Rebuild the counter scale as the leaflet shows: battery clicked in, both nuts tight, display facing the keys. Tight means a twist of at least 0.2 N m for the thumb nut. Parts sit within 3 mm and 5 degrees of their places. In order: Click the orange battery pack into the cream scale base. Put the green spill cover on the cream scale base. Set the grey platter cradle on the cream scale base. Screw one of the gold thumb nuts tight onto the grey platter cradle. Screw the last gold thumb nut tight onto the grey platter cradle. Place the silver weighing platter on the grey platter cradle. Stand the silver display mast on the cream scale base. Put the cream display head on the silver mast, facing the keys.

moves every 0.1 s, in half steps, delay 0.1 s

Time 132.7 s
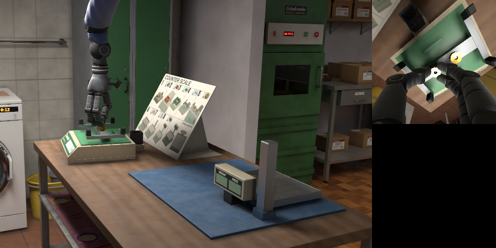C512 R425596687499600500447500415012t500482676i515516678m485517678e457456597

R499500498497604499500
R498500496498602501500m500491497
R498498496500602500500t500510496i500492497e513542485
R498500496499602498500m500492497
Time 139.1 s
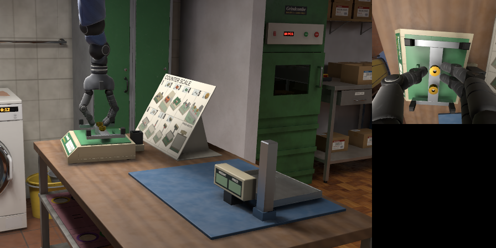C512 R424596686500600500594501534029t500473677i515525678m485525678e430423616

R496498500500506500500t500505500i500495500m500496500e512516496
R496498500500512500500e525524488
R496498500500526500500t500505500i500495500m500496500
R496498500500542500500t500505500i500495500m500496500
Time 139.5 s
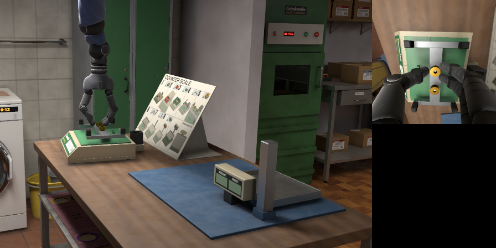C512 R424596686499600500597501524020t500478677i515521678m485522678e433425614

R496498504499570498500m500496500
R497500504499596498500t500501500i500501500m500496500
R497500504500610500500t500507497i500494498m500495498e544548476
R501498502500612500500t500515494i500488496m500489496
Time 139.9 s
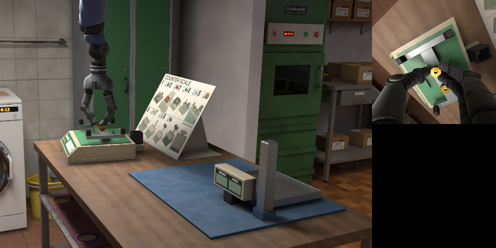C512 R424596687500600500596500471016t500481677i515519678m485519678e439430611

R499498503499610498500t500517492i500486494m500488495
R501498502497608499500t500515494i500489496m500489496
R501498502500608500500
R500498500500608500500t500514495
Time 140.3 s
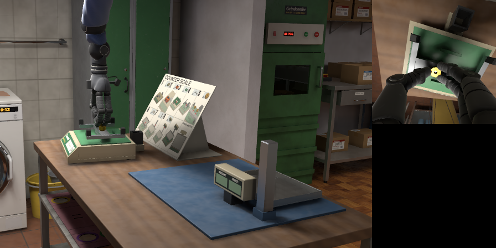C512 R424596688499600500535500406012t500483676i515517677m485518677e450444603

R502498499499606498500t500513495e526550480
R502498499497606499500i500491497m500491497
R499498498497606499500t500512495
R499498498500608500500i500492497m500492497e520550481
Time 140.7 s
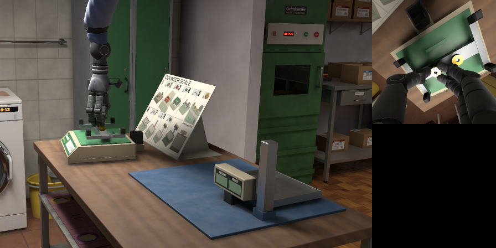C512 R425596688500600500467500406012t500483676i515516678m485518678e454451600

R499500498500606500500t500511496
R498498496499604498500
R498498496499604498500t500510496
R496500497500602500500
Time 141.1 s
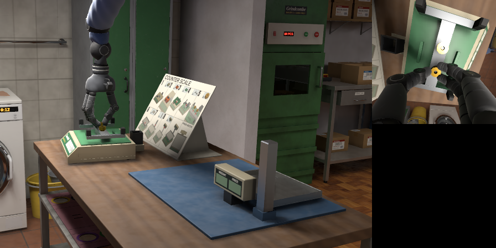C512 R426596687500600500406500466012t500483676i515517678m485518678e459464594

R496498497498602501500e508546489
R496498497498602501500
R495500498499602498500
R495498498499600498500e502540495
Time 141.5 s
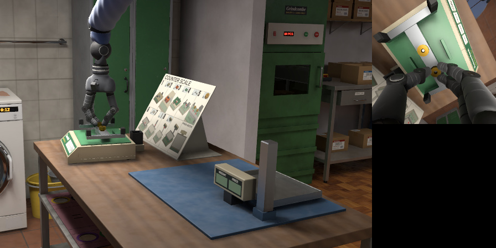C512 R426596686499600500405499531012t500483676i515517678m485518677e461471592

R493500499500598500500
R493500499500598500500
R493498499500598500500e500538496
R494498501497598499500
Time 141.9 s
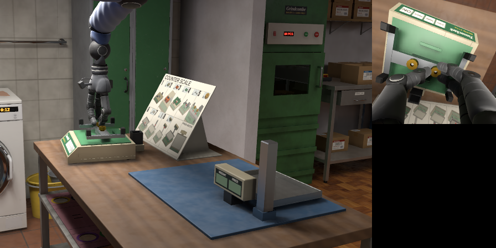C512 R425596686500600501458499591012t500482676i515516677m485518677e462481589

R492500502498598501500t500512495
R492500502500598500500
R492498502499598498500e495532498
R493498504499598498500e494526501
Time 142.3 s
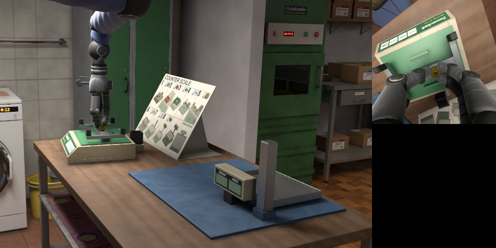C512 R424596686500600500530500596012t500483676i515516677m485518677e462489588

R493500504500598500500i500491497m500491497e494530501
R493500504500598500500t500513495e495530498
R496498504500576500500
R495498503500538500500
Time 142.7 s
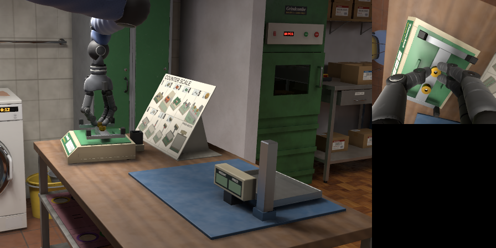C512 R424596687499600500583500556012t500483676i515516677m485518677e461494587

hold
hold
R498498501500486500500t500509497i500493498m500493498e502474508
R499498503500470500500t500503499i500498499m500498499e502456513
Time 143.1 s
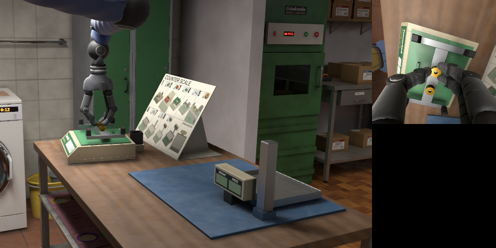C512 R424596687499600500583500555012t500483676i515517678m485518677e461492587

R499498503500442500500t500499500i500501500m500501500
R501496502500416500500t500498500i500502500m500503500e500466509
R501496502500402500500t500498499i500504500m500504500
R501494502502398499500t500497499i500505500m500504500e501464506
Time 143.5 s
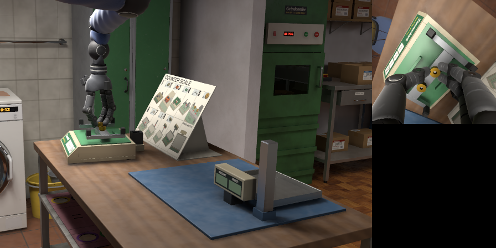C512 R424596687500600500543500590019t500478677i515519678m485521677e461484589

R500496500501398502500t500495499i500506500m500504500
R500494500501398502500t500495500e499462507
R499498498500398500500
R498496501502398499500t500499500
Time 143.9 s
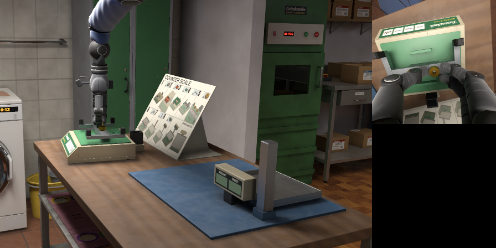C512 R425596687500600500469500595029t500473676i515524678m485525678e461476591

R496498502500398500500e494464510
R498496501500398500500t500501500
R498496501500398500500e490456516
R500496500500398500500
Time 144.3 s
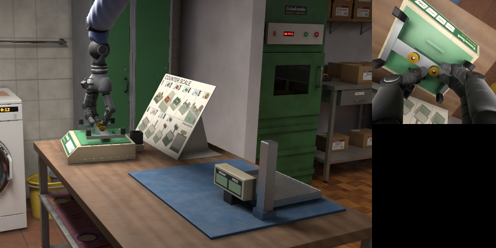C512 R425596687500600500417500555029t500473676i515525678m485525678e460470593

R498496501500398500500
R496498502501404502500e490478512
R496498502501410502500
R498498501500412500500
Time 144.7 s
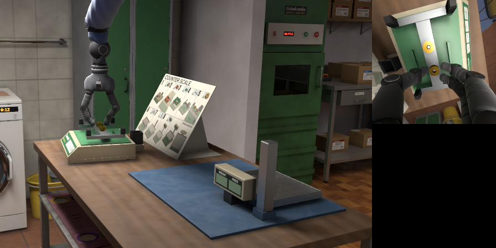C512 R425596687499600500403499477028t500474676i515525678m485525678e458460596

R499496503502404499500
R496498502502398499500
R496496500500394500500e478458522
R496496500500394500500
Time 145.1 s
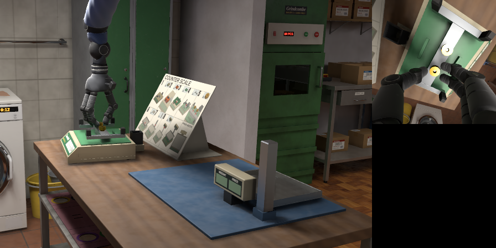C512 R425596687500600500444500417028t500474676i515525678m485525678e454451600

R496496502501394502500e470452526
R496498500501394502500
R496496502502394499500
R496498500502394499500
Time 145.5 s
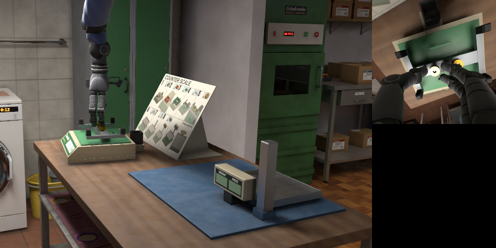C512 R424596687500600500519500402028t500474676i515525678m485525678e448440605

R497496499500392500500e463456525
R497496499501390502500
R497496499501388502500
R496498497500388500500e451460531
